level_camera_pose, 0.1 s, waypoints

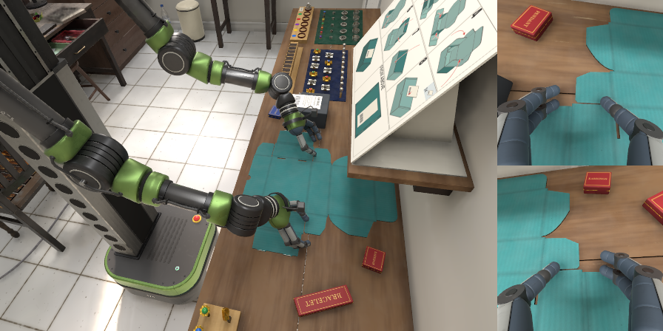R 86 757 403, 60 79 -9, -19 4 -98, 59, tips 0 -39 145, 12 38 147, -12 36 146. L 162 757 731, 58 79 -19, -27 -3 -96, 60, tips 0 39 145, 12 -38 147, -12 -38 146. Base. Camera 1581, -7 76 65, 100 9 0
R521689351560579491481504402059t500500500i500500500m500500500 L541689433558579481473497404060t500500500i500500500m500500500 B500500500

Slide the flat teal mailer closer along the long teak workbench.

R501689351562578491480504402060i500501500m500502501 L521689433559578480474496404060i500499500m500500501 B500501500
